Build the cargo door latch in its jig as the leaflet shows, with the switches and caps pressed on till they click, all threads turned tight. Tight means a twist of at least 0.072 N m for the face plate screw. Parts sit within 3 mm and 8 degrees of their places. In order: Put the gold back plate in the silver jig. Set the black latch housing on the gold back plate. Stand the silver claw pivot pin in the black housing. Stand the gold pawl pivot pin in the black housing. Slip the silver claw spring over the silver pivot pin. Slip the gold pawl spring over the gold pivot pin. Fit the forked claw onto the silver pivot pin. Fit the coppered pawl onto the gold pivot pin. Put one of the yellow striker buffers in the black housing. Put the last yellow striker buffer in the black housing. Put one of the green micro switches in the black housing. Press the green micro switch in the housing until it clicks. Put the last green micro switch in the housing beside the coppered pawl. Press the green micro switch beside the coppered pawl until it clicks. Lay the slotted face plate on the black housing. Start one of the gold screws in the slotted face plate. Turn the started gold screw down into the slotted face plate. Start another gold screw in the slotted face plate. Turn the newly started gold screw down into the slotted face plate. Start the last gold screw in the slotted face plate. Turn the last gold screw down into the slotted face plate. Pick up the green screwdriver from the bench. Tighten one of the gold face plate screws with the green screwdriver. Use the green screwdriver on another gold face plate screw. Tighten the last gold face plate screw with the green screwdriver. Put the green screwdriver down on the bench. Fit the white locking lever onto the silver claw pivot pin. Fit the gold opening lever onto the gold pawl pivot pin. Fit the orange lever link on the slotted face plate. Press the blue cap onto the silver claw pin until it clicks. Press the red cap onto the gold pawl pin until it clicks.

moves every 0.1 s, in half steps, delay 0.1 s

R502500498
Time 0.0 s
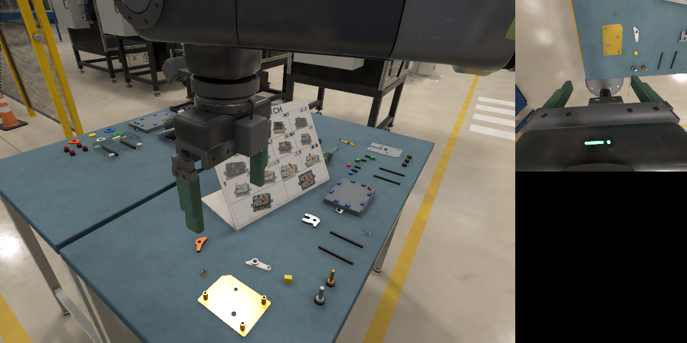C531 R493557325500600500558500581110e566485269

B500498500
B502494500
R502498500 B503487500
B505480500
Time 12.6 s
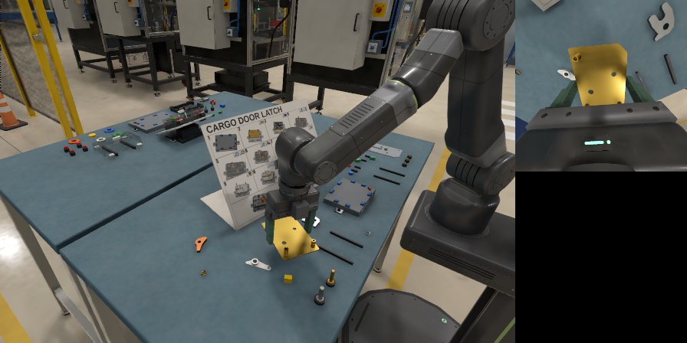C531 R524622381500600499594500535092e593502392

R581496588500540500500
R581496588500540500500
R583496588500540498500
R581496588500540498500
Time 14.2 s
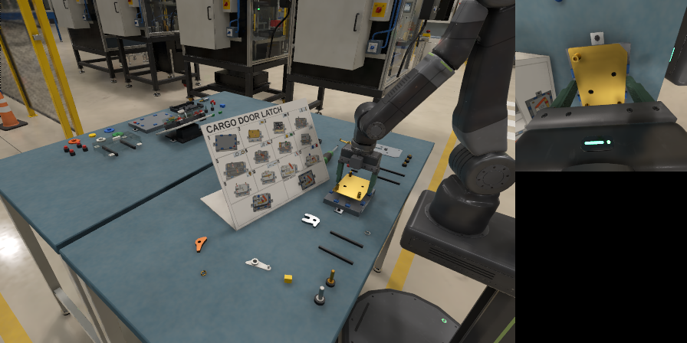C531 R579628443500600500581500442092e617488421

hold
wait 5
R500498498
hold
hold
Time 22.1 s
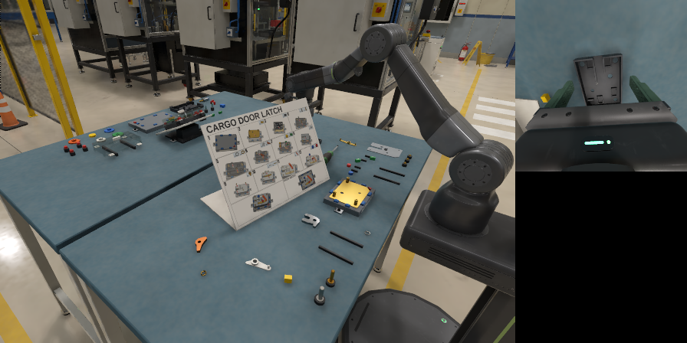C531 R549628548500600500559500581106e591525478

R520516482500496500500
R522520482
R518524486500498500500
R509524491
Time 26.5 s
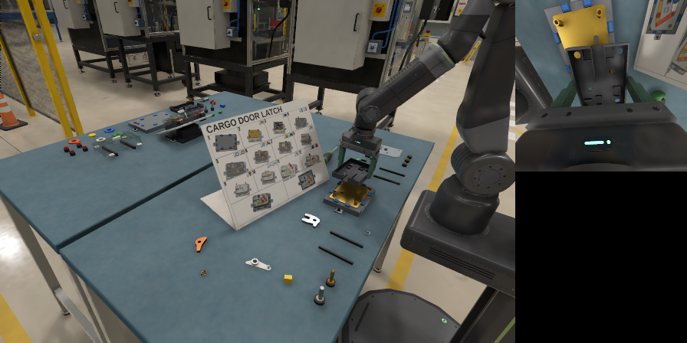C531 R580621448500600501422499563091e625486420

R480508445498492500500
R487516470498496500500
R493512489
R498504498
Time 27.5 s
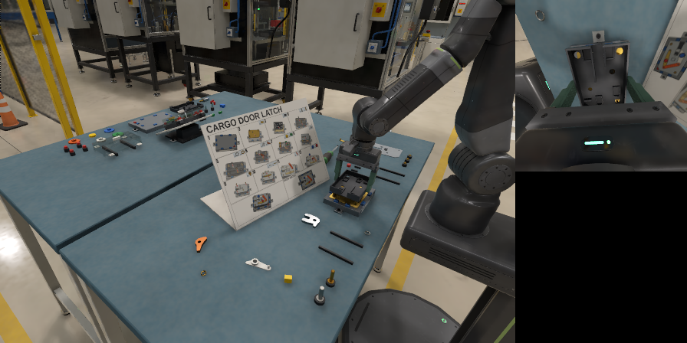C531 R576623438500600500419500559091e622486418

hold
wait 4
R502500502
R504502504
R505504507
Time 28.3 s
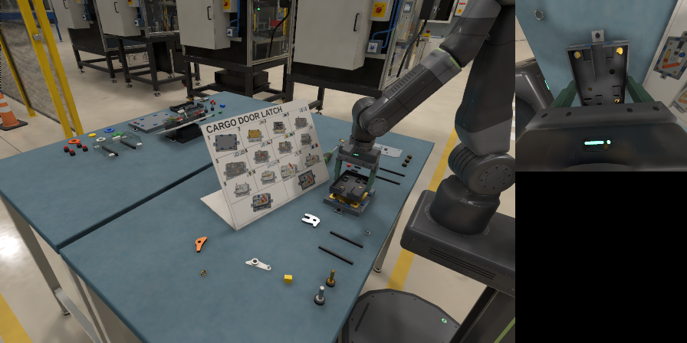C531 R576623438500600500419500559091e621487418

R505506507
R505504509
R505504509
R505506507
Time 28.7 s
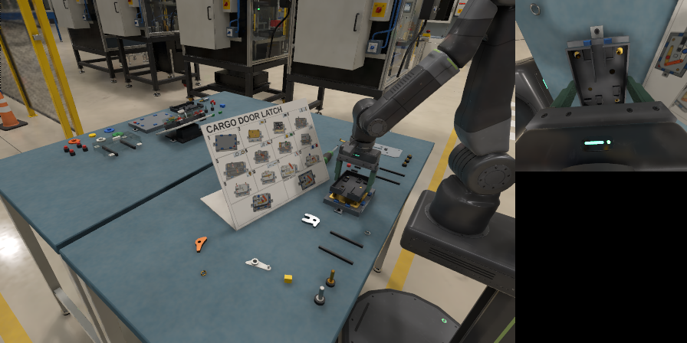C531 R577625440500600500419500559091e620487419

R504508502
R502508500
R500508500
R500510500
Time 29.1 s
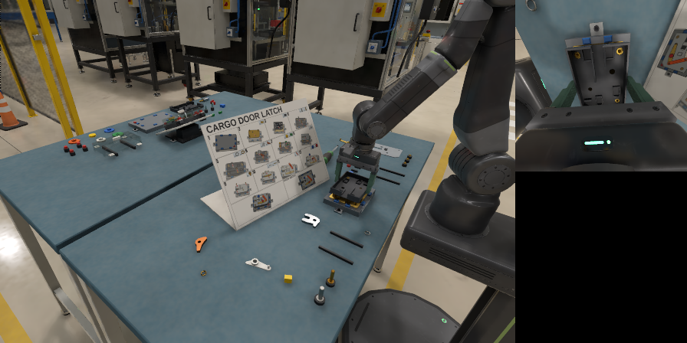C531 R577627440500600500419500559091e618488419

R500510500
R502510500
R502510500
R502510500
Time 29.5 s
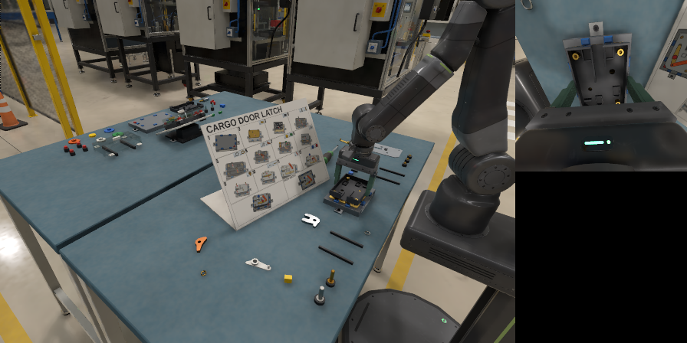C531 R577629440500600500419500559091e615489420

R502508500
R500506500
R500504500
hold
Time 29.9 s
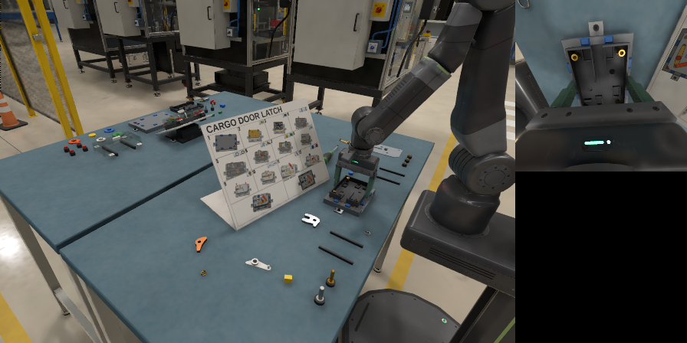C531 R577630440500600500419500559091e613489420

hold
R500500500
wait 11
R502500500500500500510
R502500500500500500508
hold
hold
hold
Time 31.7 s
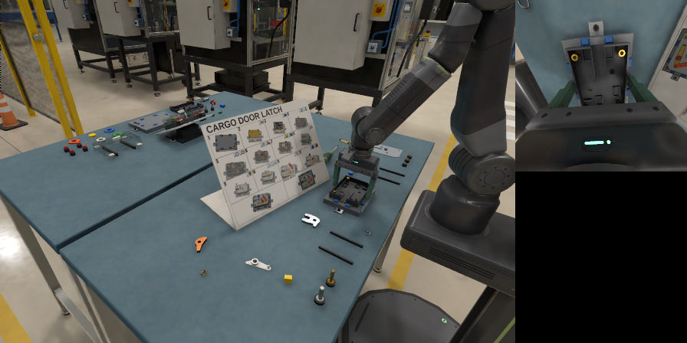C531 R577630440500600500419500559099e613489420

hold
R500474500
R498448498500500500496
R494436481
R482438460500502500490
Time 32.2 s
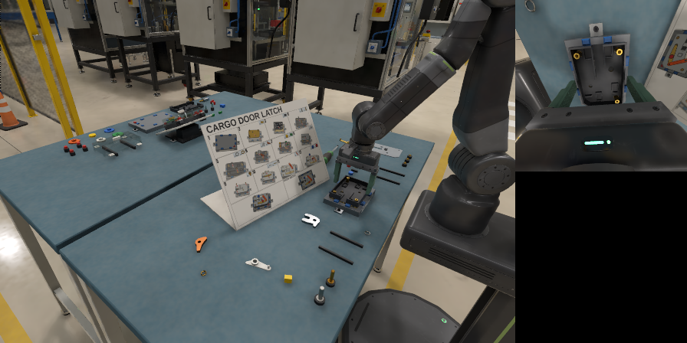C531 R577625440500600500419500559095e620487419

R468462428500506500500
R455488404500508500491
R450500394498508500500
R450500392498508500490
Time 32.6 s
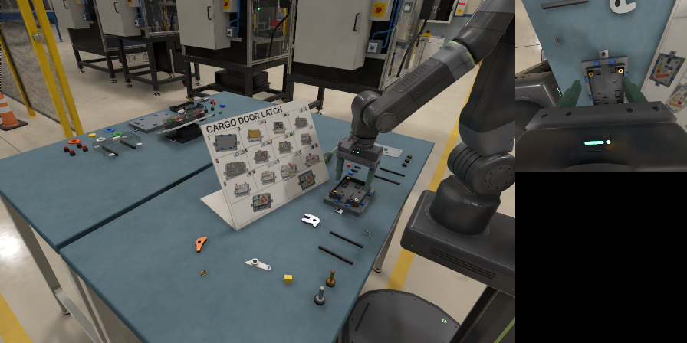C531 R571616425500600501421499562076e627485414

R452500390498508500500
R452502390498508500491
R450502392498510502500
R450502392498510502490
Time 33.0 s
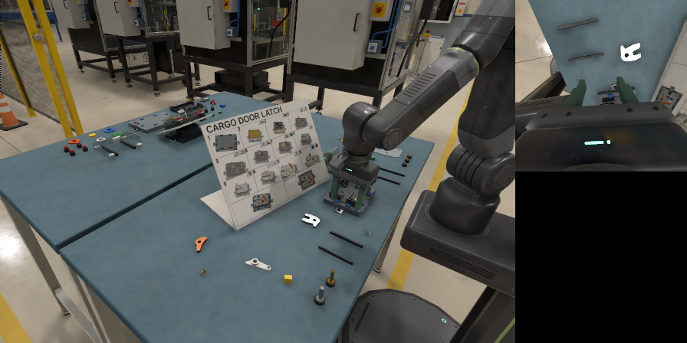C531 R558616398500600501426500567057e618488403

R450500392498508500500
R450500392498508500490
R450502394498508500500
R452502394498508500491
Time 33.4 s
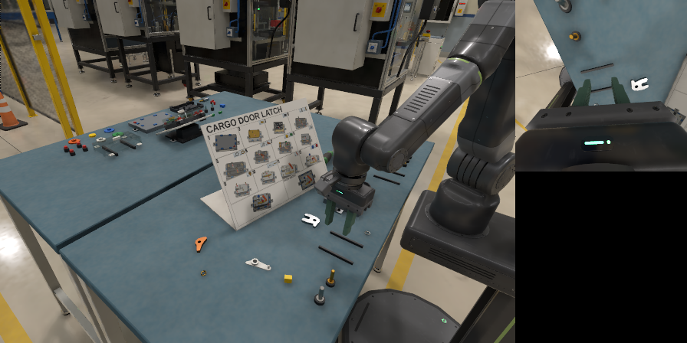C531 R549616377500600501430500571037e612492394

R452500394498510502500
R453502396498510502494
R460514411500506500500
R468526432500504500500
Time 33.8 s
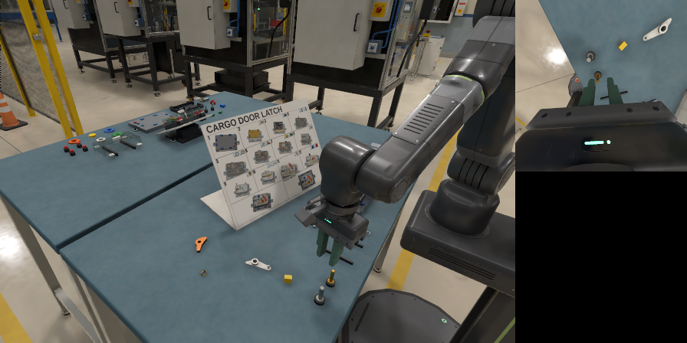C531 R538616353500600500435500576022e604499382

R482532462498504502500
R493532487
R500518500
R502506502
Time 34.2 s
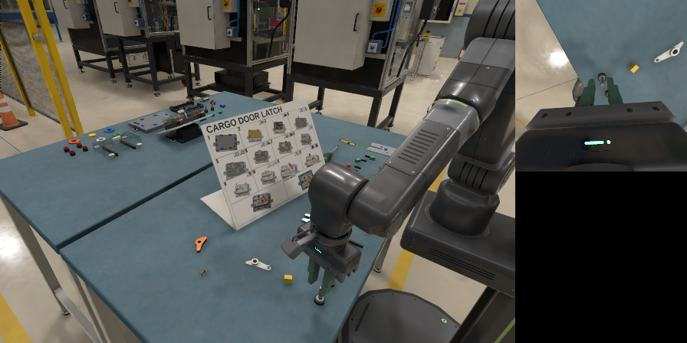C531 R533623343500600500437500578022e598505374

hold
hold
hold
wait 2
R513512512
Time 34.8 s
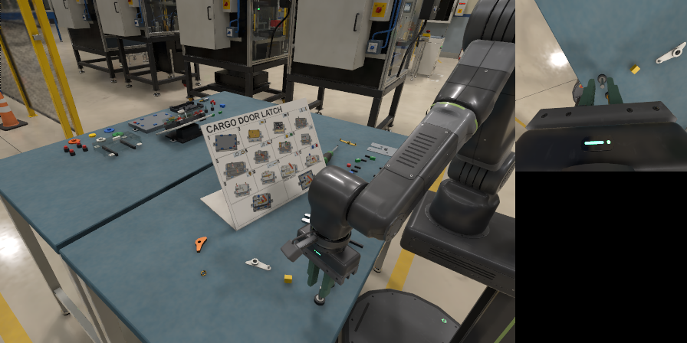C531 R533624343500600500437500578022e598506374

R522526521
R516532516
R505530507
R502520502
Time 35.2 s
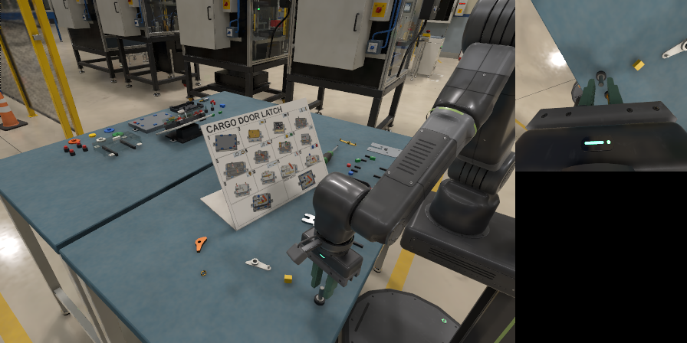C531 R536630346500600500437500578022e597507373

hold
hold
R500498500500500500478
R500498500
hold
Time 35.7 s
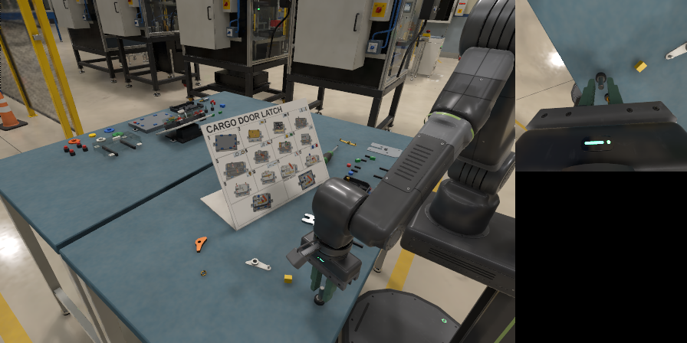C531 R536631346500600500437500578022e596507373

hold
hold
hold
hold
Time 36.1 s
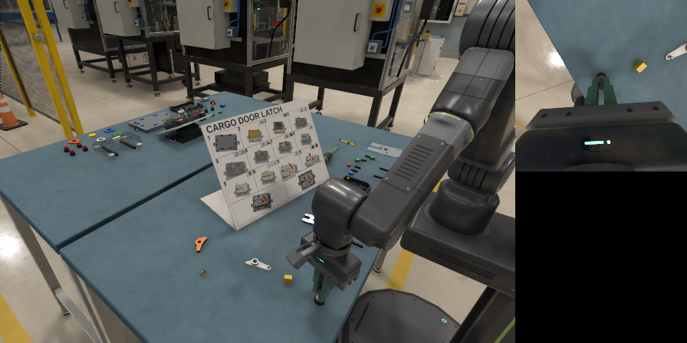C531 R536631346500600500437500578009e596507373

hold
R502470502
R504440504
R508420519
R514418540
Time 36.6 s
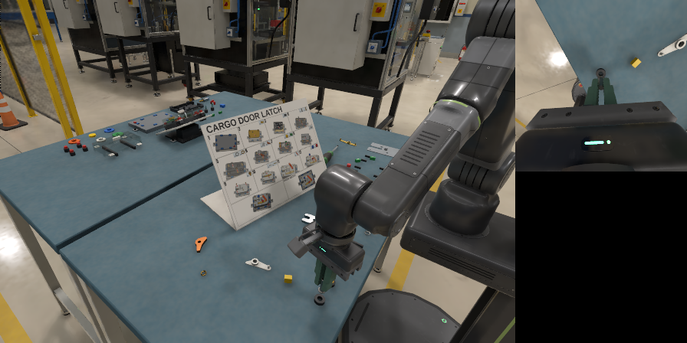C531 R537620348500600500437500578009e602502378

R526444575
R536478605
R541494617
R542498622
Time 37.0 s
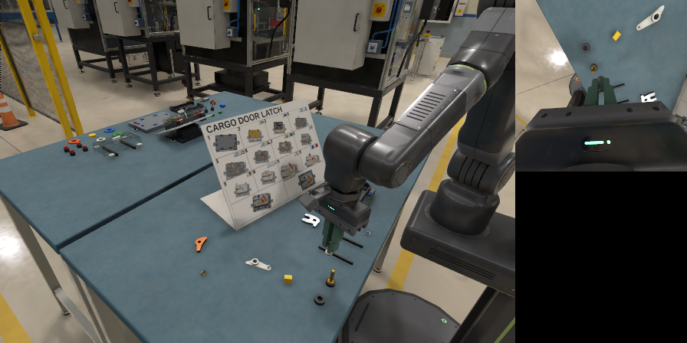C531 R544613368500600499437500578009e610493391

R544500622
R542500622
R542500622
R542500622
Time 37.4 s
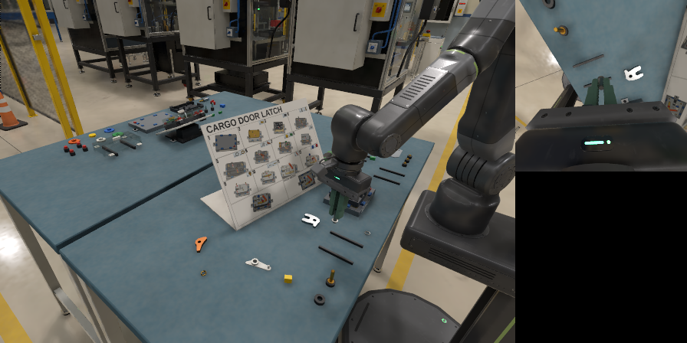C531 R553613395500600499437500578009e617488403

R542498622
R542498622
R542500622
R541504619
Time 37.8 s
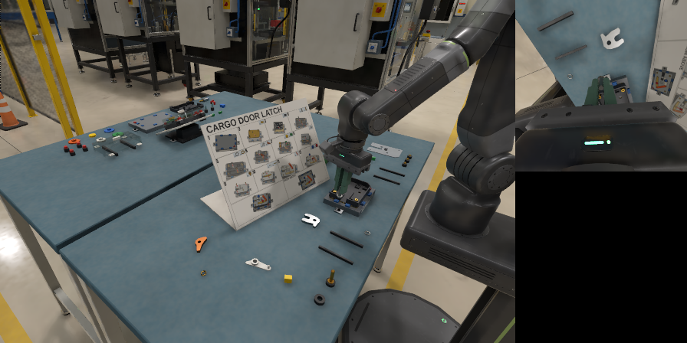C531 R562613421500600499437501578009e624486413

R535522601
R526540573
R514546540
R504540515
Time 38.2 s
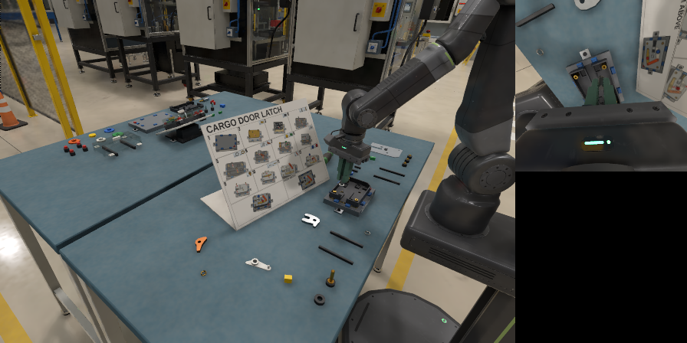C531 R567620438500600499437500578009e619487418

R502522502
R500506500
hold
hold
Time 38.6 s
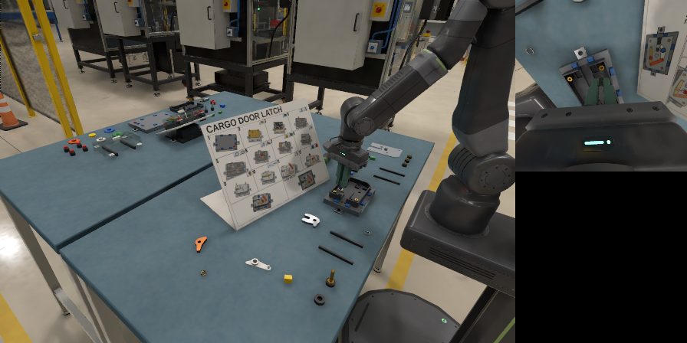C531 R567623438500600500437500578009e616488418

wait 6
R504500500
R506504503
R507504505
R507504507
R509504507
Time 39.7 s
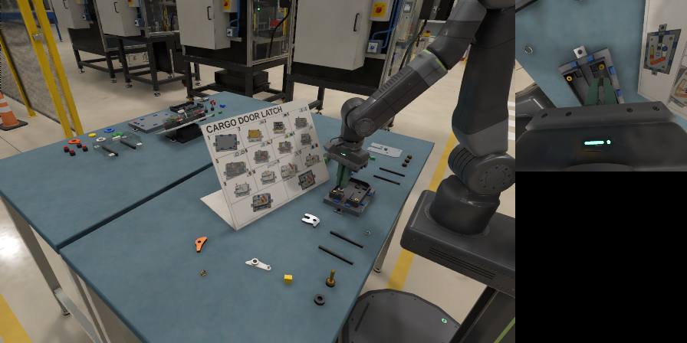C531 R568624439500600500437500578009e616488419

R509504505
R507506505
R504508502
R502510500
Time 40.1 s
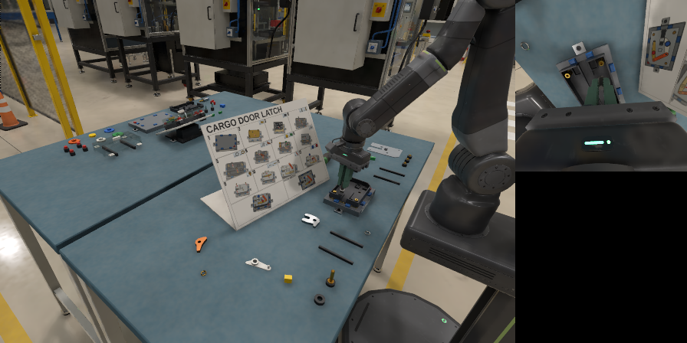C531 R570625440500600500437500578009e615489419

R502510500
R502508500
hold
R502500500
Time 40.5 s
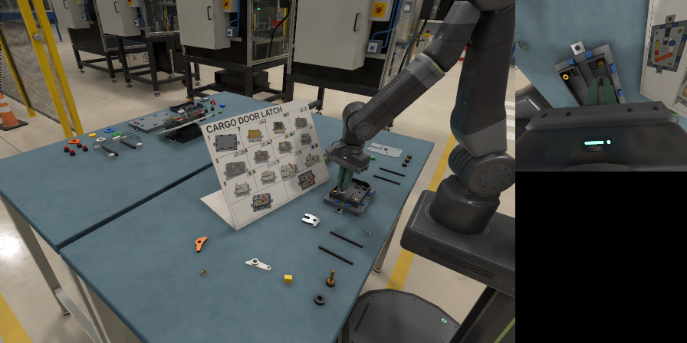C531 R570627440500600500437500578009e613489419

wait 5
R500500500500500500510
R500500500500500500505
hold
hold
hold
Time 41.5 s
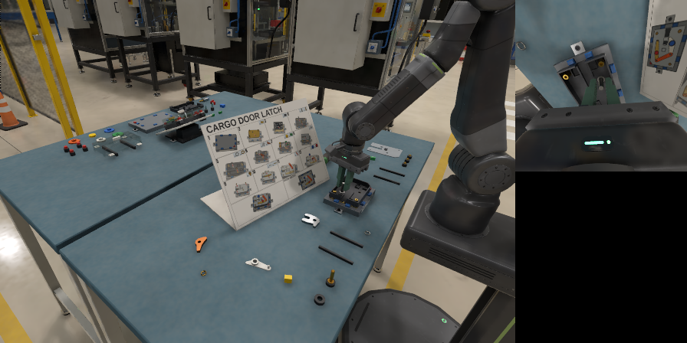C531 R570627440500600500437500578014e613489419

hold
R502470500
R499444494
R489446458
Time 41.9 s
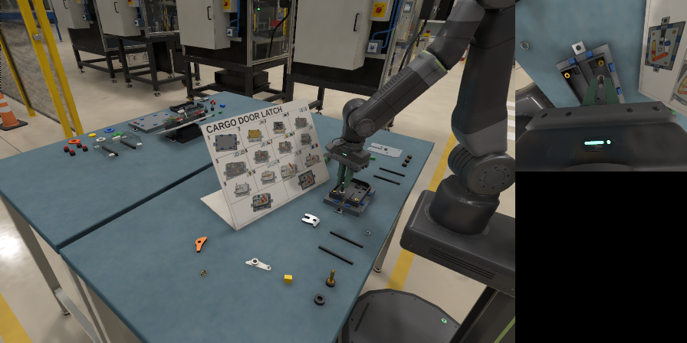C531 R570621439500600500437500578014e620487418

R473464418500500500503
R462482395
R461496385
R459502381
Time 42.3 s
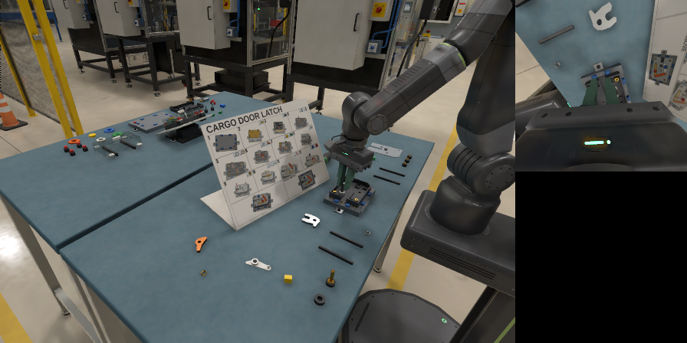C531 R562616418500600501437499578017e622487411

R459500381
R459500383
R457500382
R457502380
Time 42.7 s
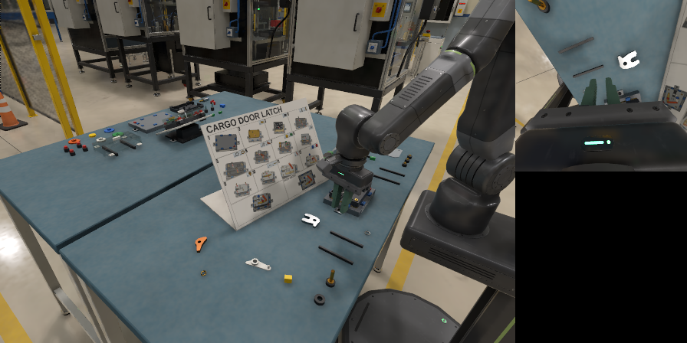C531 R553616392500600501437499578017e615489401

R459502381498500500503
R459500381
R461502385
R465514399
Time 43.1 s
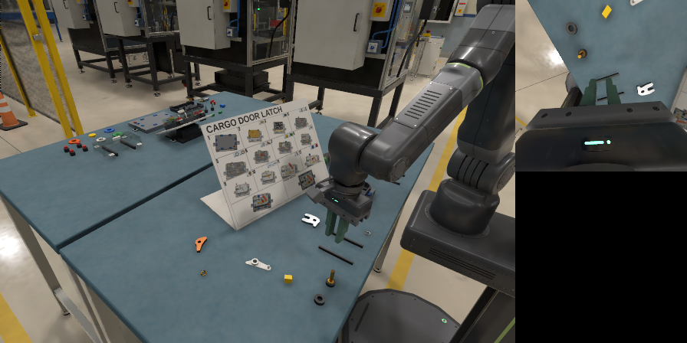C531 R544616366500600501437499578020e608495388

R471524418
R483532452
R494534483
R500522498
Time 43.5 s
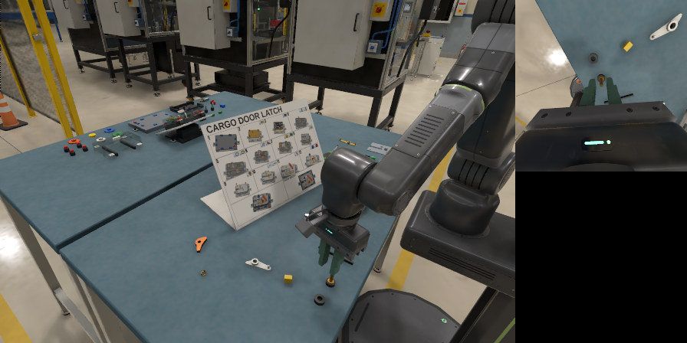C531 R540622354500600501437500578020e603500381

hold
hold
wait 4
R513506512
R524512519
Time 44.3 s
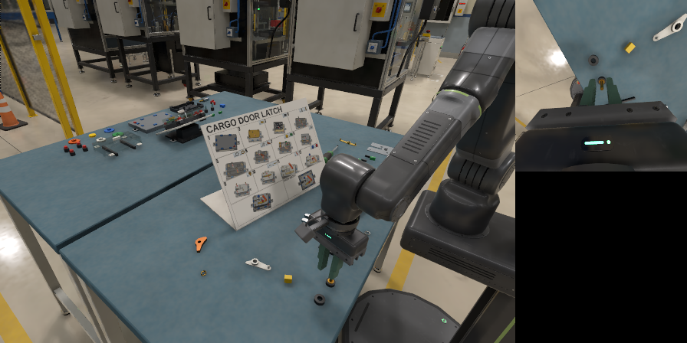C531 R540624354500600500437500578020e602501380

R522518519
R515524512
R507528507
R504524502
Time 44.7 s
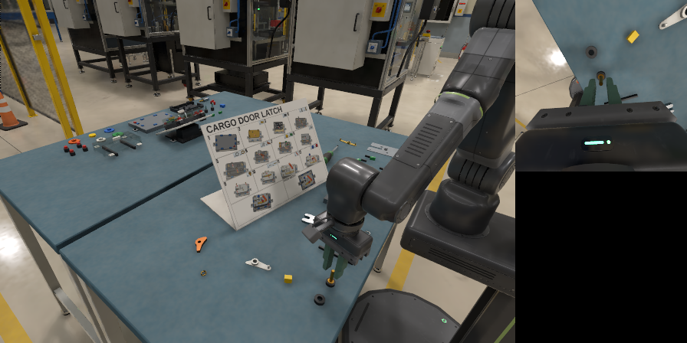C531 R544629357500600500437500578020e601501380

R502512502
hold
hold
R502498500500500500480
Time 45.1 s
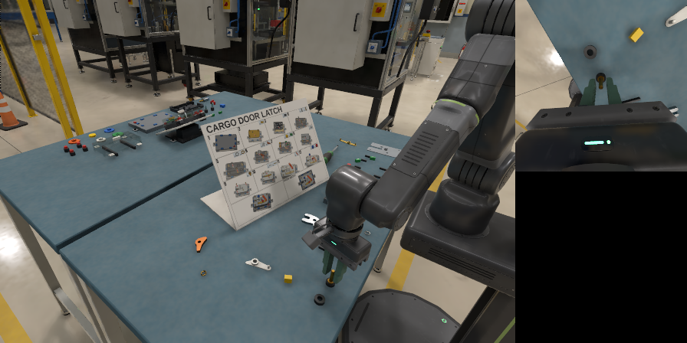C531 R545631357500600500437500578020e601502379

hold
hold
hold
hold
hold
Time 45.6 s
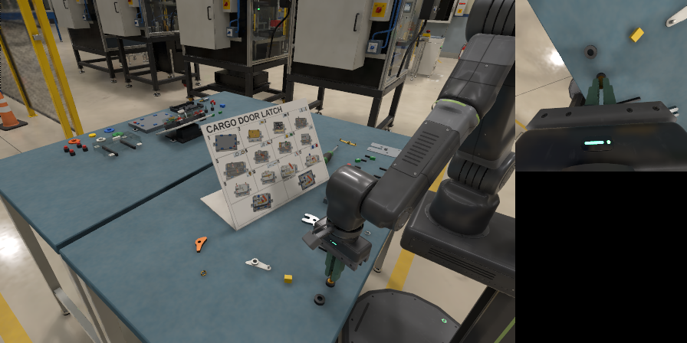C531 R545631357500600500437500578007e601502379

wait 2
R500472502
R502444504
R509424513
R515420530
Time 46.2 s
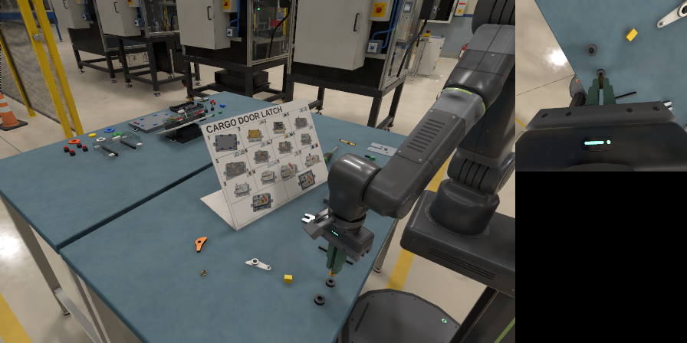C531 R545621358500600500437500578007e606497384

R529442562
R544474594
R550492606
R552498609
